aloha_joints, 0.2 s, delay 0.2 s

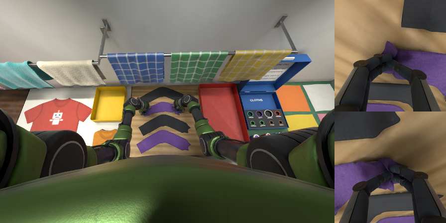R joints -10 8 58 44 -50 101, 490 -89 14, 0 0 -100, -42 -91 0, 0, tips 0 -5 141, 12 7 143, -12 8 143. L joints 2 3 64 44 -55 96, 473 173 14, 0 0 -100, 50 -86 0, 0, tips 0 1 139, 12 -5 142, -12 -4 142. Torso joints 816. Base. Head 0 69. Camera 88 0 1015, 36 0 -93, 0 -100 0
[0.039, 0.048, 1.123, 0.771, -0.959, 1.670, 0.00, 0.000, 0.001, 0.139, 0.012, -0.005, 0.142, -0.012, -0.004, 0.142, -0.176, 0.136, 1.017, 0.763, -0.866, 1.756, 0.00, 0.000, -0.005, 0.141, 0.012, 0.007, 0.143, -0.012, 0.008, 0.143, 0.816, 0.000, 0.000, 0.000, 0.001, 1.199]

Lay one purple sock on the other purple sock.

[0.034, 0.057, 1.103, 0.776, -0.950, 1.665, 0.00, 0.000, -0.015, 0.130, 0.012, 0.010, 0.136, -0.012, 0.010, 0.136, -0.180, 0.147, 0.993, 0.770, -0.856, 1.749, 0.00, 0.000, 0.012, 0.130, 0.012, -0.008, 0.136, -0.012, -0.007, 0.136, 0.815, 0.000, 0.000, 0.000, 0.002, 1.197]
